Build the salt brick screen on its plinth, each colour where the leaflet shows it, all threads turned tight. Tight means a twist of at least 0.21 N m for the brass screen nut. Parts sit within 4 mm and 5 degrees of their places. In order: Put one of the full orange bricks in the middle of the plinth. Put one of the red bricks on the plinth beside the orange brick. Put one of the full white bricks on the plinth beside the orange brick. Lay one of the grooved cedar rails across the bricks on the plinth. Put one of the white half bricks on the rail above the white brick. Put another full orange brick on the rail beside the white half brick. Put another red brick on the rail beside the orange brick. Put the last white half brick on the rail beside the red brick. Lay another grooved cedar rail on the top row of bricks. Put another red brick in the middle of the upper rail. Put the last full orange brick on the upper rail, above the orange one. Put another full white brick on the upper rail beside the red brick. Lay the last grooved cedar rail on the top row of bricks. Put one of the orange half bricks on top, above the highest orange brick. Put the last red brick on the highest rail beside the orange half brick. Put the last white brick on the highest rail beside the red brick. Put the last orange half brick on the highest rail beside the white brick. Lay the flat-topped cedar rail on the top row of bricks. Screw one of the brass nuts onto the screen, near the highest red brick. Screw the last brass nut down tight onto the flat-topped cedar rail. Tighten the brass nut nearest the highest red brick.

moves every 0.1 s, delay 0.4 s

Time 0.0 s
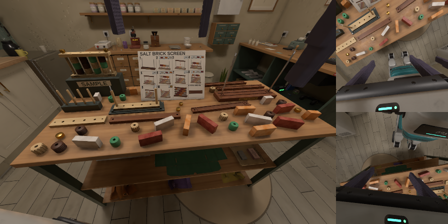C539 R556513281500600499402500522128e599471225 L493502305500600500597500478128e435462266 E513541

hold
R500497500 L500497500
R500491500e500491500 L500491500e500491500
R500483500e500482500 L500483500e500482500
R500476500e500478500 L500476500e501478500
R500475500e499478501 L500474500e502479500
R500476500e499479500 L500476500e501479500
R500479500e500479500 L500479500e500480500
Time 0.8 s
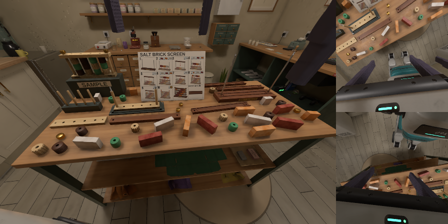C539 R556512281500600499402500522128e598471225 L493501305500600500597500478128e436462266 E513541

R500480500e500480500 L500481500e499480500
R500485500e502481499 L500485500e498480500
R500492500e503486499 L500492500e497485500
hold
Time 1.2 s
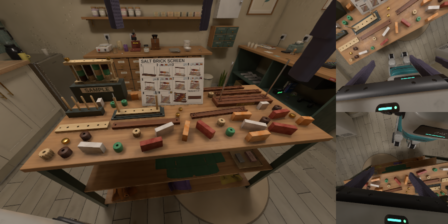C539 R556511281500600499402500522128e598472225 L493500305500600500597500478128e436463266 E513541

hold
hold
hold
R506511496500501500460e512509501
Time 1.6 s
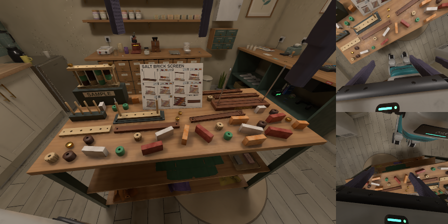C539 R556513281500600499402500522128e599471225 L493502305500600500597500478128e435462266 E513541

R513523493500503500460e523517498
R519532490500504501460e528522492
R523538487500505500500e532529491
R524542486500506500500
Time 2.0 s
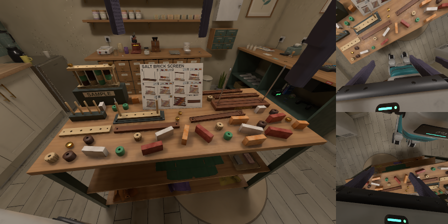C539 R557515280500600499403500523128e601473225 L493502305500600500597500478128e436462266 E513541

R525543486500506500460
R526544485500506500460e529538487
R526544485500506500479
R526544485500506500500
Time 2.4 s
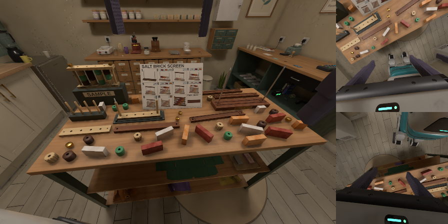C539 R568533274500600500405500531078e614485221 L493501305500600500597500478128e435462266 E513541

R525544485499505500500
R525544485499505499500
R525544486500506499500
R526543486500506500500
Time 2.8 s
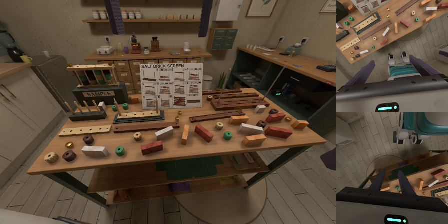C539 R579553268499600500408499539047e626503214 L493502305500600500597500478128e435462266 E513541

R526543485500506500500
R525544485500506499500
R525544485500506499500
R526543485500506499500e490535464
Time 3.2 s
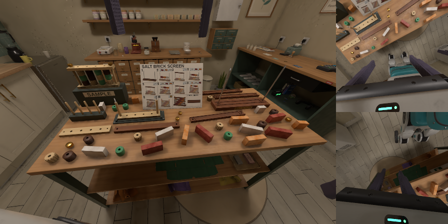C539 R589570262499600500411499546047e632523204 L493502305500600500597500478128e435462266 E513541

R527542483500506499500e486524461
R529537478500507499500e482517458
R531530473500509499500e478515457
R533519467500510499500e474511457
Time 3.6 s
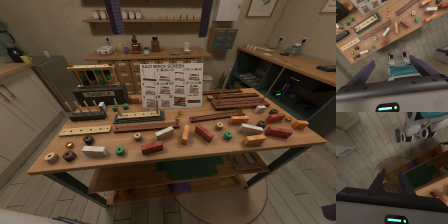C539 R600589256499600500416499554047e629542189 L493502305500600500597500478128e435462266 E513541

R533508462500511499500e471503455
R530495458500512499500e471491460
R527485458500512500500e472480463
R525479459499512500500e474475468
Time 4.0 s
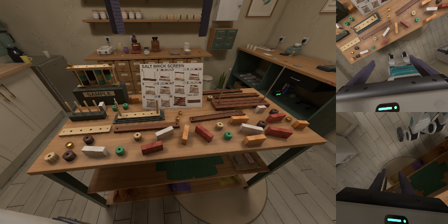C539 R613603244499600500424499564047e620549170 L493502305500600500597500478128e435462266 E513541

R525475460499512499500e476471475
R525470465499514499500e482474483
R526465471499516500500e488476490 Le500500500
R526461480500518500500e497474499
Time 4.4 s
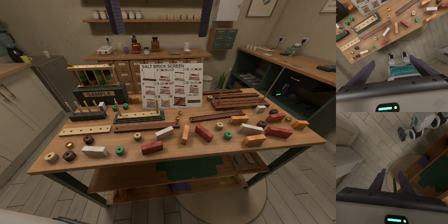C539 R626598226499600501437499577047e607542154 L493502305500600500597500478128e435462266 E513541

R525457490500520500500e503467505
R523455501499522500500e509461512
R521454510499522500500e511457518
R519454517500521500500e510453523
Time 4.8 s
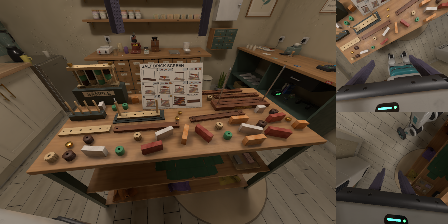C539 R637582213500600501457499590047e601531148 L493502305500600500597500478128e435462266 E513541

R518455521500521500500e509456526
R517457522500521500500e507459529
R516460521500520500500e507466529
R513467517500516499500e504472525
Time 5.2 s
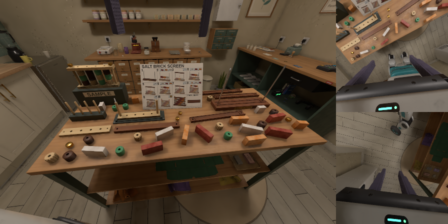C539 R646562216500600500488500599047e605512156 L493502305500600500597500478128e435462266 E513541

R510476513501512499500e499476519
R506487507501507500500e498486511
hold
hold
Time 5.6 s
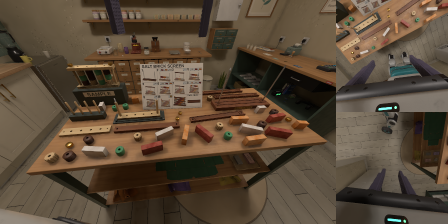C539 R654543225500600500518500598047e608497168 L493502305500600500597500478128e435462266 E513541

hold
hold
R500500500
B500500501
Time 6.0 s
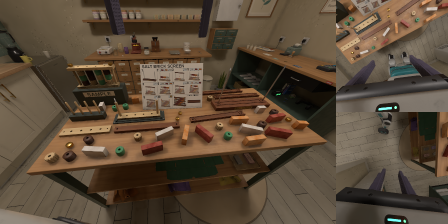C539 R655541227500600500522500598047e608493171 L493502305500600500597500478128e435462266 E513541

B501500505
B502500511
B502500517
B503500523
B504500529
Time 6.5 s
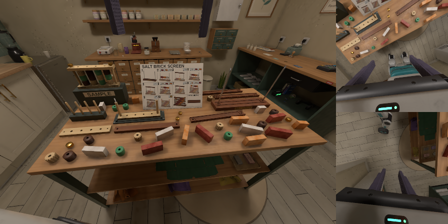C539 R655541227500600500522500598047e608493171 L493502305500600500597500478128e435462266 E513541

R500500501 B504500534
B505500539
L499500500 B506500544
R500500501 B506501549
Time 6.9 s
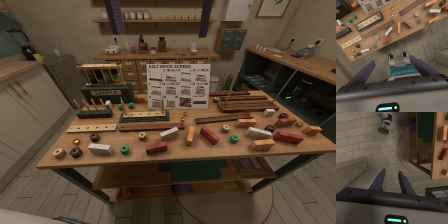C539 R655541227500600500522500598047e607493169 L493502305500600500597500478128e436462267 E513541

B507501554
L499500500 B508500559
B508500563
B508501566
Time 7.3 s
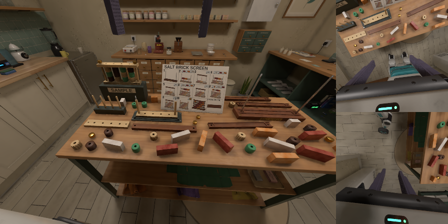C539 R655541227500600500522500598047e608493171 L493502305500600500597500478128e435462266 E513541

B509501570
B510501573
R500500501 B510500576
L500500500 B510500578
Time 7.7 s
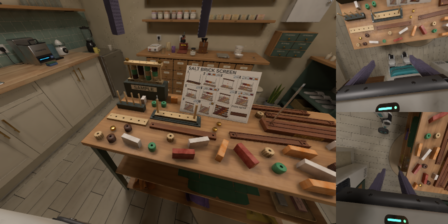C539 R655541227500600500522500598047e608493171 L493502305500600500597500478128e435462266 E513541

B510501580
B510501582
B511501584
B511501585
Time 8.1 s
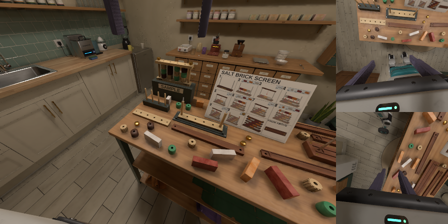C539 R655541227500600500522500598047e606493167 L493502305500600500597500478128e436462268 E513541

L500500500 B511501585
B511501585
B511501584
B511501584
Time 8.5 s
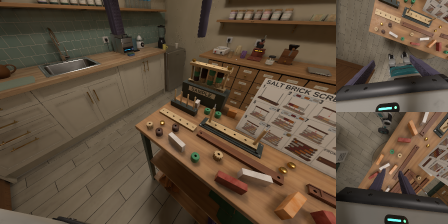C539 R655541227500600500522500598047e608493171 L493502305500600500597500478128e435462266 E513541

B511501583
B510501581
B510500579
B510500577
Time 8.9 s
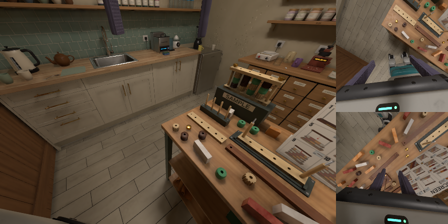C539 R655541227500600500522500598047e606493167 L493502305500600500597500478128e436462268 E513541

R500500500 B510501575
B509501572
B508501568
B508500564
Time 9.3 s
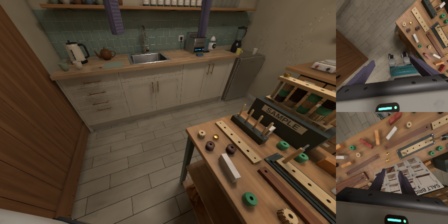C539 R655541227500600500522500598047e608493172 L493502305500600500597500478128e435462266 E513541

B508500560
B508500556
R500500499 B507501552
L500500500 B506501547
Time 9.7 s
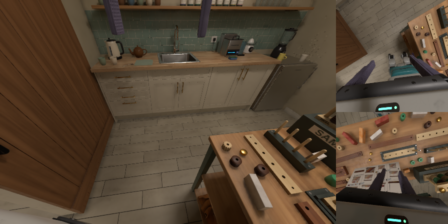C539 R655541227500600500522500598047e608493171 L493502305500600500597500478128e435462266 E513541

B505500542
B504500536
B504500531
B504500525
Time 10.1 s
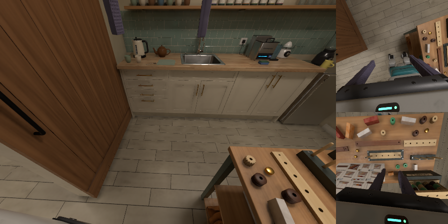C539 R655541227500600500522500598047e607493169 L493502305500600500597500478128e436462267 E513541

L500500500 B503500520
R500500499 B502500514
R500500498 L501500499 B501500508
hold
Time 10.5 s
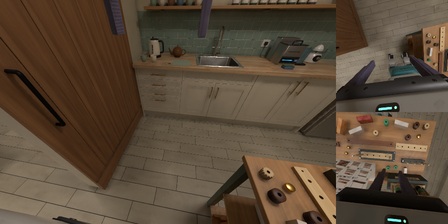C539 R655541227500600500522500598047e608493171 L493502305500600500597500478128e435462266 E513541

hold
hold
B498500500
B492500501
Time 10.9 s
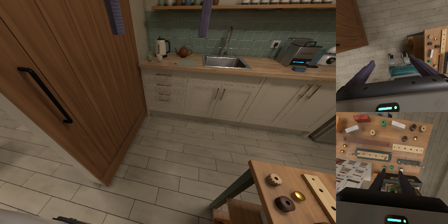C539 R654541227500600500522500598047e608493171 L493502305500600500597500478128e435462266 E513541

B484500501
B476500501
B469500501
B463500501
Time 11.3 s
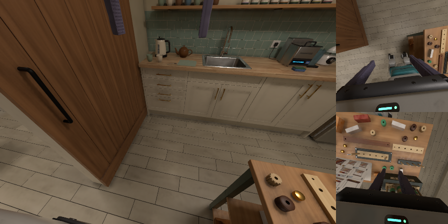C539 R654541226500600500522500598047e607493170 L493502305500600500597500478128e435462266 E513541

B456500501
B450500502
B445500502
B441500502
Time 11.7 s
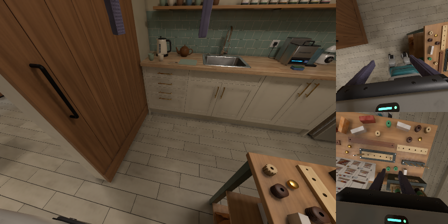C539 R654541227500600500522500598047e608493171 L493502305500600500597500478128e435462266 E513541

B437500502
B434500502
B432500502
B430499502
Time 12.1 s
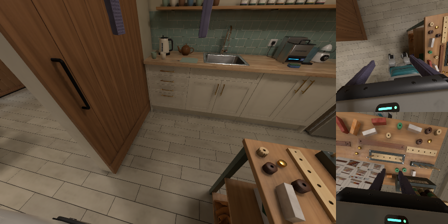C539 R654541227500600500522500598047e608493174 L493502305500600500597500478128e436462270 E513541

B429499502
B429500503
B430500503
B431500502
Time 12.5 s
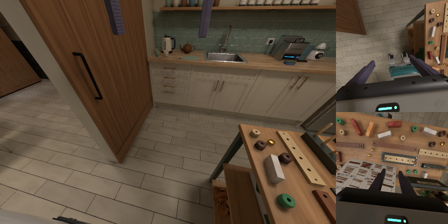C539 R654541227500600500522500598047e608493175 L493502305500600500597500478128e436462270 E513541

B433500502
B437500502
B441500502
B445500502
